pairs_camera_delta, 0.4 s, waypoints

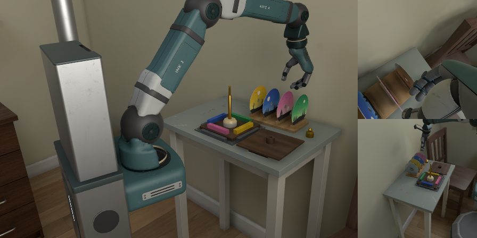R 392 -135 1214, -34 63 70, 77 62 -17, 24, tips 15 27 125, 24 66 126, 6 66 126. Base. Camera 565, -6 -92 -39

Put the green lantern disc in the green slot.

position x=+51 y=+20 z=+11 rotation rx=-3.0 ry=+6.7 rz=+10.9 grip=-2 thumb thumb_x=+0 thumb_y=+1 thumb_z=+0 index index_x=+0 index_y=-2 index_z=-1 middle middle_x=+0 middle_y=+0 middle_z=+0 | base forward=+0 left=+0 turn_left=+0.0
